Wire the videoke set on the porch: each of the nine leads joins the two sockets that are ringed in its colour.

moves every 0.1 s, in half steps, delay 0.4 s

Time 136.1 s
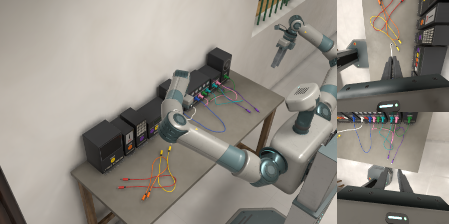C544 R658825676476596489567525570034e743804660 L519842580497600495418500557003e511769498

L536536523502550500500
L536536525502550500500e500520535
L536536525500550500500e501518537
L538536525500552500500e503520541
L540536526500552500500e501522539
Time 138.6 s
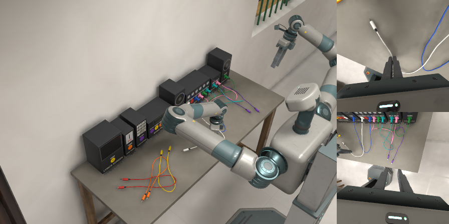C544 R658825676476596489567525570034e743804660 L566894590494600501514500599015e513795535

L496460497500500500504
L482442501501500504500
L461436503502500513500
L431450508502500521500
L407472509505500529503e506464489
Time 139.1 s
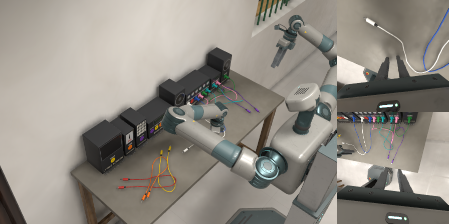C544 R658825676476596489567525570034e743804660 L567896589494600501514500599026e513796536

L394492513504500533500e503474492
L394500513504500533500e503484496
L411500510505500527500e504490499
L434500506504500521500
L459500503503500515500
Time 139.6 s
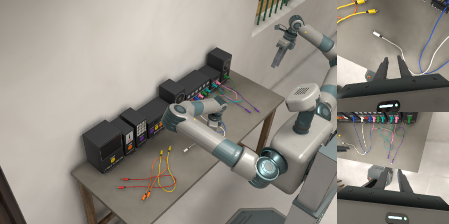C544 R658825676476596489567525570034e743804660 L558887591484599502514500599033e514789532

hold
L492498499
hold
hold
L494498491500480500500
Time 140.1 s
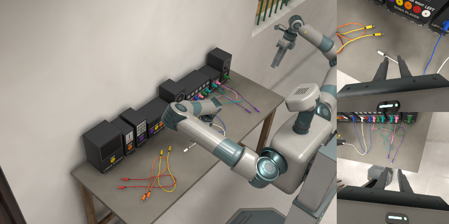C544 R658825676476596489567525570034e743804660 L541887593467594505514500599033e514786531

L487498481500458500500
L479498470500430500500
L472498462500410500500
L471498458500400500500e498508502
L471498456500400500500e496510499
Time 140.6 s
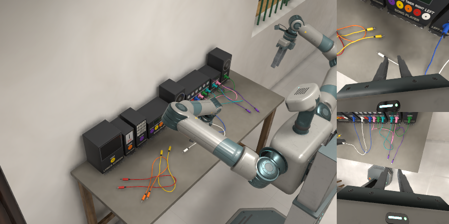C544 R658825676476596489567525570034e743804660 L540887593466594504512500599033e514786531

L478498464500414500500e495506495
L485498473500434500500e495506495
L491498482500460500500
hold
hold
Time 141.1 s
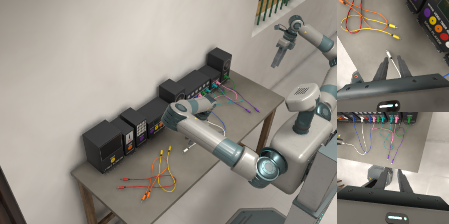C544 R658825676476596489567525570034e743804660 L535887586469594485455500590033e514787532

hold
hold
L497516493500500500494
L496532491500498500488
L494548489
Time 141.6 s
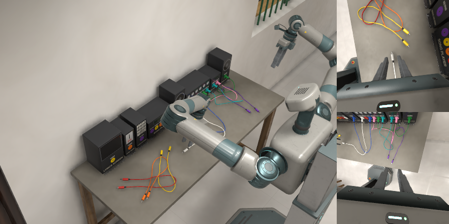C544 R658825676476596489567525570034e743804660 L533887583475594476431500572033e513788531

L494554489
L496550491
L499542494
L501526496
L500514498502500500500
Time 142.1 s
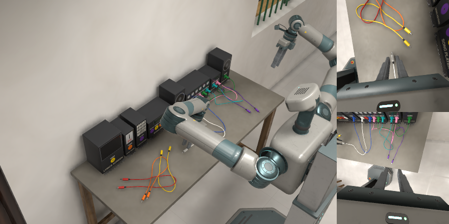C544 R658825676476596489567525570034e743804660 L532892582475594476430500572021e512790531

hold
L500498498502500500478
hold
hold
hold
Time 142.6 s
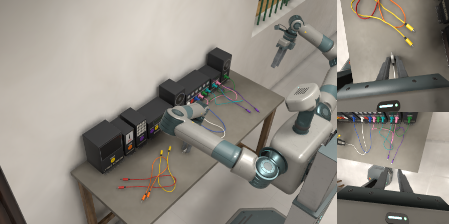C544 R658825676476596489567525570034e743804660 L532899581475594476430500572021e511795532

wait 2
L498474498500508500500
L498448500500516500500
L494412509500534500500e508442481
L492394523500552500500e512432480
L484402556500576500500e514442488
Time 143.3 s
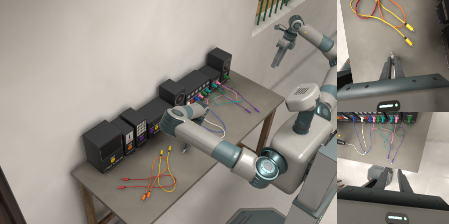C544 R658825676476596489567525570034e743804660 L532899581475594477430500572010e511795532

L476428587500596500500e514468503
L469460614500608500500e510494514
L466482630500614500500
L467494634500618500500
L467502634502616500500
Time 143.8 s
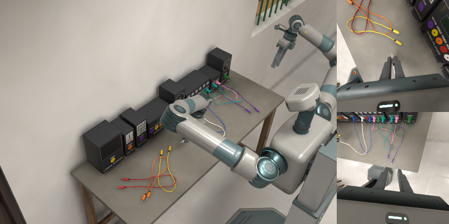C544 R659825676476596489567525570034e743804660 L530882587469594486457500590010e513785528

L463518625502608500500
L460538609504594503500
L463548583504568503500
L470548553504544501500e495546515
L481534527502524500500
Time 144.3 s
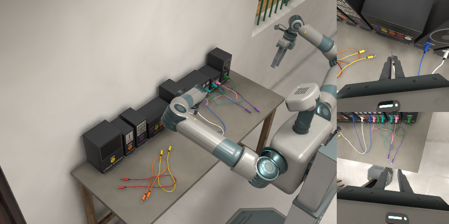C544 R658825676476596489567525570034e743804660 L523879613469595511534501594010e513787531

hold
hold
hold
hold
L493500503
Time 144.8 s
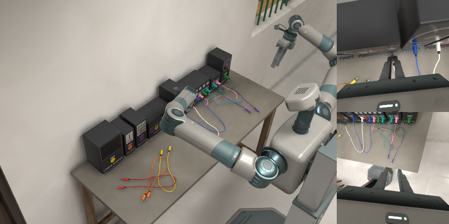C544 R658825676476596489567525570034e743804660 L517887627475594523567500574010e512796533

L491498506
L486498512
L485498514
L481498515
L476498520
L471500523
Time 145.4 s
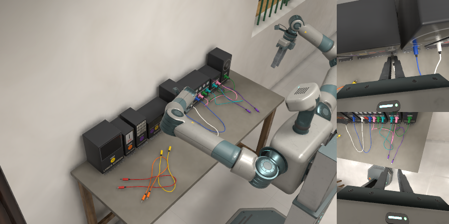C544 R658825676476596489567525570034e743804660 L516888628476594523568500573010e512797534

L469500525
L469500523
L479500516
L489500506
L498500498507500505500
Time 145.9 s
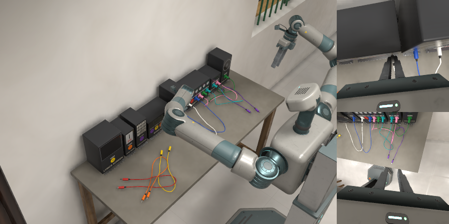C544 R659824676476596489567525570034e743804660 L514888630477595522568500573010e513799536

L501500494
hold
hold
hold
hold
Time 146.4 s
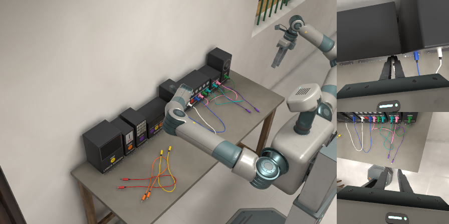C544 R659825676476596489567525570034e743804660 L513888631477595522568500573010e513800536

hold
hold
hold
hold
L501498494
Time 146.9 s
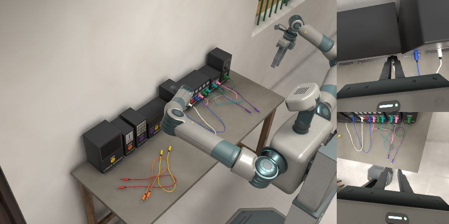C544 R658825676476596489567525570034e743804660 L513888631475594523568500573010e512799535

hold
hold
L501498494500500500511
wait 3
L500496498
L504478491500496500500
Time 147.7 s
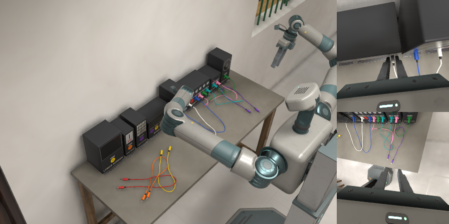C544 R658825676476596489567525570034e743804660 L513888631475594524568499573021e512799535

L506456477500492500500
L495438448500484500500
L480436419500480500503
L458454397500478500500
L440474383500478500500e467474404
L431490378498478500500
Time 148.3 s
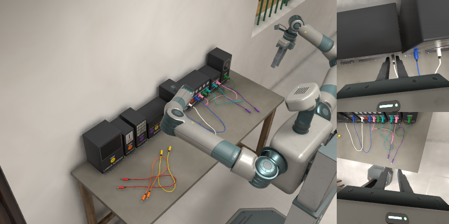C544 R658825676476596489567525570034e743804660 L513886630475594523567499574021e512797534

L427496375498480500500
L427498375498480500500
L425498375500480500503
L425498375500478500500e479502391
L425498375500478500500e484504389
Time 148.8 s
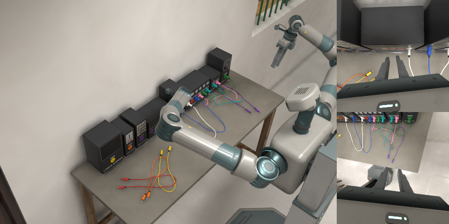C544 R658825676476596489567525570034e743804660 L505877611471594520556499583024e506790517

L425498375498478500500e489506394
L427500375498480500500e491512391
L427500375498480500500e495514391
L427500375500480500503e500518390
L428500373500478500500e505516395
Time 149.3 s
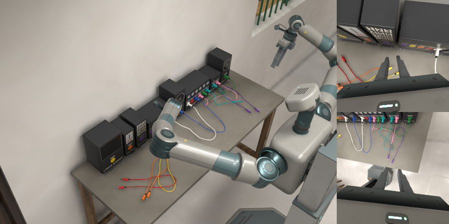C544 R658825676476596489567525570034e743804660 L490877586469594515543499590027e501790494

L426500373500478500503
L427498375500478500500
L427498375500480500500
L427498375498480500500
L427500377498478502500
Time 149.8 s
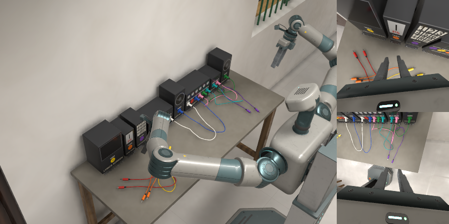C544 R658825676476596489567525570034e743804660 L475877561468594511530499595030e501793471

L430508380498474502500
L435518389500468502503
L453530414500462500500
L470538444500462500500
L487530473500472500500
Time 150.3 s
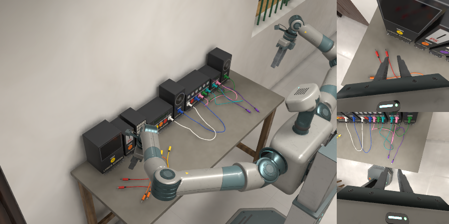C544 R658825676476596489567525570034e743804660 L461877536467594506516499599032e504798451

hold
L501504496500492502500
hold
hold
hold
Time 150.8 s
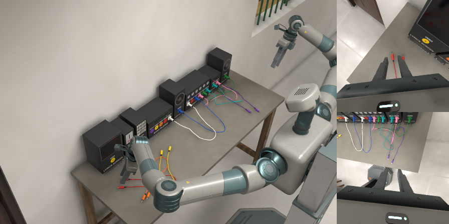C544 R658824676476596489567525570034e743804660 L451883520466594498493500600035e505803444

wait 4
L502498500
hold
hold
L498518500500502500494
L496540499500502500487
L492560499
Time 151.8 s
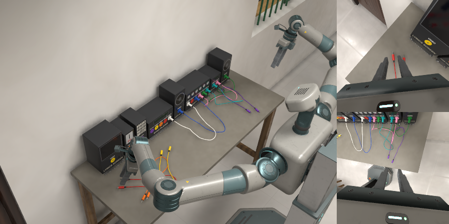C544 R658825676476596489567525570034e743804660 L451884520466594497489500599035e505804444

L492570499
L494566499
L496554497500500500500
L500534498
hold
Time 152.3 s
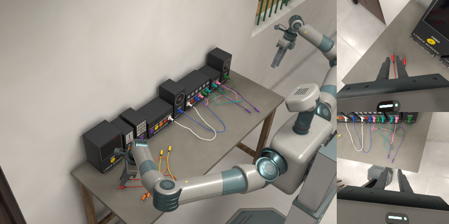C544 R658825676476596489567525570034e743804660 L450890520466594497490500600022e504805445

hold
L502500498500500500478
hold
hold
hold
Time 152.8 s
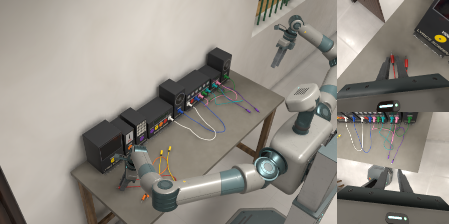C544 R658825676476596489567525570034e743804660 L450899520466594497490500600022e503809447

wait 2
L500468498500502500500
L500432500500504500500
L504384503500508500500
L511352504500510502500
L521332510499510504500e515446482
L532324514499512506500
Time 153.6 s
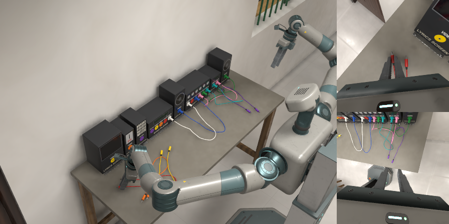C544 R658825676476596489567525570034e743804660 L450897520466594497491500600010e503809447

L540322517499512506500
L543322520499512506500
L545324522501512506500e513436508
L547324523501512508500e514432515
L547322523501512508500e517424517
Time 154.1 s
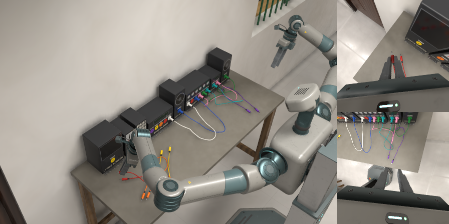C544 R658824676476596489567525570034e743804660 L453867522464593499498500600010e506801443

L547324521499512508500
L547322521501512508500
L547324521501512508500
L547324523501512508500e526416535
L547324523501512508500e529412540
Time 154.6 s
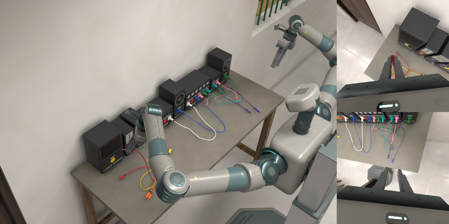C544 R658825676476596489567525570034e743804660 L462832527459591503507499600010e509788443

L547322521501512508500e535410543
L547322521501512508500e538412546
L547324521503512509500e542412548
L547322521503512509500e547412553
L547324521502512511500e550410558
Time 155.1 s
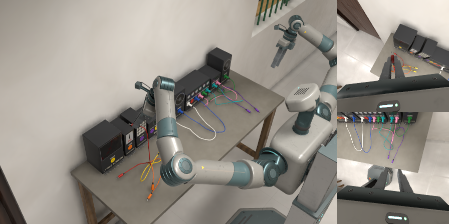C544 R658825676476596489567525570034e743804660 L471796532454589507515500599010e514772449

L547324521502514511500e558410563
L547324521502514511500e565410569
L548326525503514509500e571412578
L559344543501514506500e575416593
L564370560501514504500e573426601
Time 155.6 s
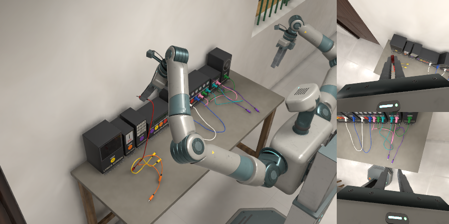C544 R658825676476596489567525570034e743804660 L480761537450586512524500597010e522754459

L551416554e553450577
L531456532
hold
hold
hold
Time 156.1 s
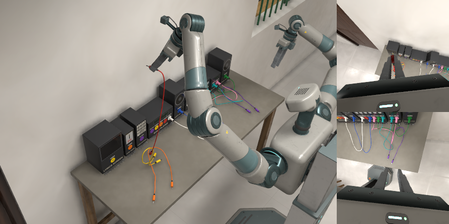C544 R658825676476596489567525570034e743804660 L491729545449584518534500594010e536737475

hold
hold
hold
L503504505
L525522539498504498500e505496515
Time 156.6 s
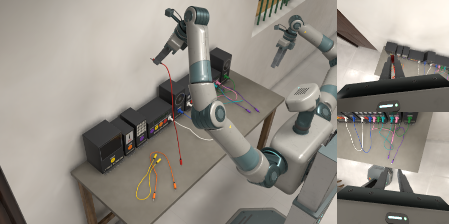C544 R658825676476596489567525570034e743804660 L493726548448584519535500594010e540733480

L549548578499508496500e505496527
L563584601497510493500e491508527
L566614606497510493500e474522522
L561634599497510491500e462530521
L558642594499510492500e459534525
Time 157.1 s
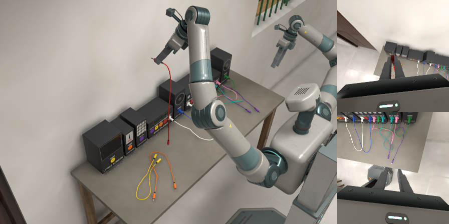C544 R658825676476596489567525570034e743804660 L495728551449584519535500593010e540733481

L557644592499510492500e461534536
L559644592499510492500e465534547
L560644594499508494500e470532555
L560644594497508493500e474532566
L558644594497508493500e477534573
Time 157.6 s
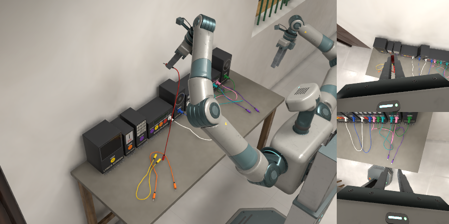C544 R658825676476596489567525570034e743804660 L507751573453586520541501591010e536736485

L556644594497510491500e479536580
L556642594499510492500e478546589
L556642594499510494500e478554598
L558642594499508494500e483556603
L558642594499508494500
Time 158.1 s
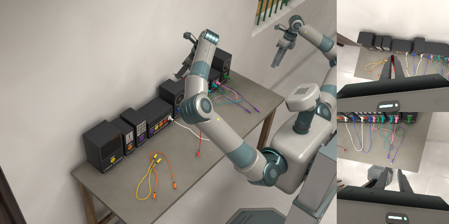C544 R659825676476596489567525570034e743804660 L518781593458588521546501589010e531742496

L558642594497508493500
L558642594497510493500
L558642594
L558642594499510496500e518570611
L558642594499508496500e525574610
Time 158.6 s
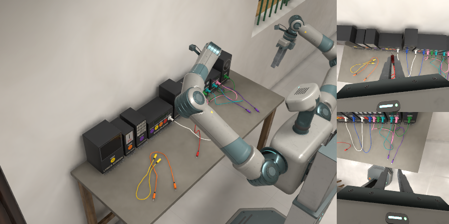C544 R658825676476596489567525570034e743804660 L529810612463590522551500586010e527752515

L556640594499510494500e529580611
L556640594499508494500
L556640594499508496500
L556642594499508496500
L554640595499510496500
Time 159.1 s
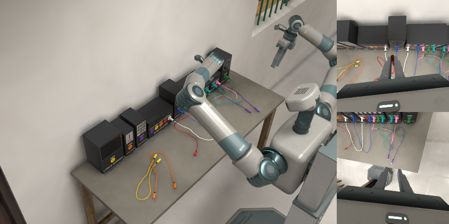C544 R658825676476596489567525570034e743804660 L541839632467592521556501583010e529765537

L540640591499512496500
L523636586498516498500
L502614569500516498500
L487586548502514500500
L485550528502510500500
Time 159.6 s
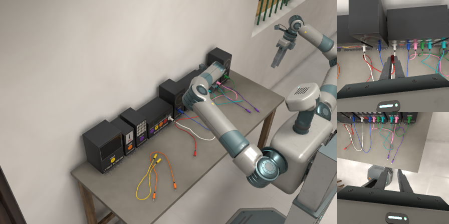C544 R658825676476596489567525570034e743804660 L552868652472594521561500579010e537784559

hold
hold
hold
hold
hold
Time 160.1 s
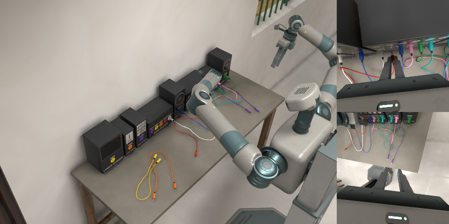C544 R658825676476596489567525570034e743804660 L552887664475594523568500573010e543802570

hold
hold
L499496496
hold
hold
L499498496
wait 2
L494498501
L489498506502500500500
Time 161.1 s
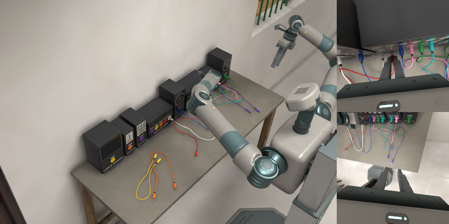C544 R658825676476596489567525570034e743804660 L552888664475594523568500573010e543803570

L486498510
L483498513
L481496515
L476496518
L472496521
L471498525
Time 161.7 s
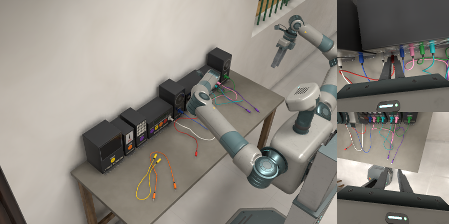C544 R658825676476596489567525570034e743804660 L550888665475594523568500573010e543803570

L474498522
L479498516
L489498506
L499498496
L501498494
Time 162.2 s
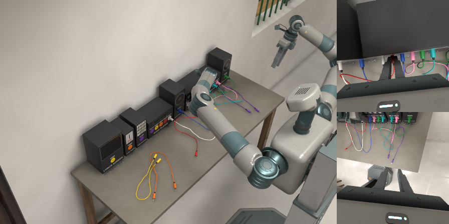C544 R659824675476596489567525570034e743804660 L548888668477595522568500573010e545806572

hold
hold
hold
hold
hold
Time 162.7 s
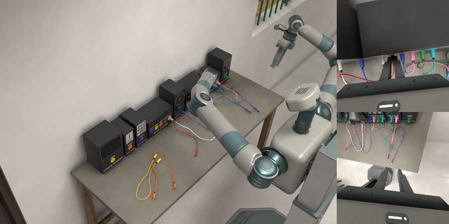C544 R658825676476596489567525570034e743804660 L548888668476594523569500573010e545806571

hold
hold
L501496494
hold
L503496494
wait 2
L503496494500500500511
hold
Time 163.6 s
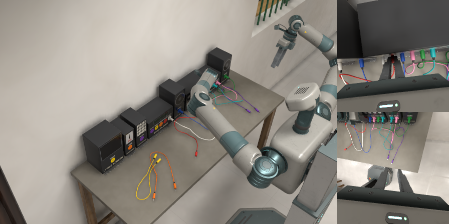C544 R658825676476596489567525570034e743804660 L548888668475594524569500573010e544805571

hold
hold
L501488494500496500500
L507466485500492500500
L511446463500480500500e501452492
L511434431500462500500
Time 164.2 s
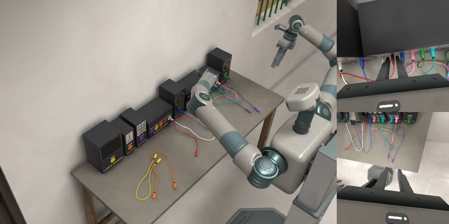C544 R659825676476596489567525570034e743804660 L548888667475594524569500573021e544805571

L506444399500444500503
L499464374500430500500
L491482358498420500500
L487494349498414500500
L487496345498412500504
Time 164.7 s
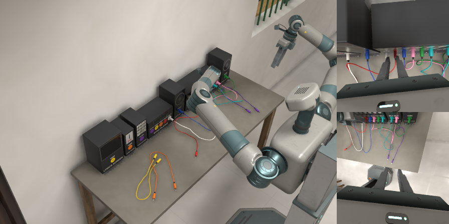C544 R658825676476596489567525570034e743804660 L549880661472594520558499581021e543798569

L488498343498412500500
L490498344498412500500e464468451
L490500344498412500500e465470449
L491500346498412500503e461472444
L491500346498412500500e458476440
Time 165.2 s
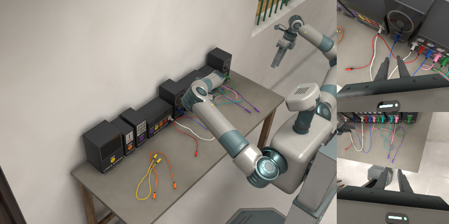C544 R658825676476596489567525570034e743804660 L548877634466594503507499600028e536786560

L493500346498412500500e455478433
L495502347498410500500
L497514357498406498500
L500532378498400498500
L502548411498406498503
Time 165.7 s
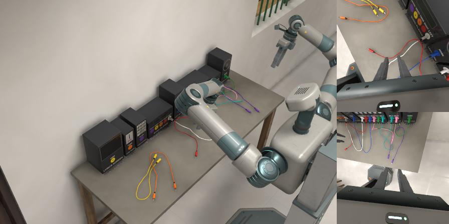C544 R658825676476596489567525570034e743804660 L546877603470594484449499586031e528779548

L504554446498422500500e475530483
L505544472498446500500
hold
hold
hold
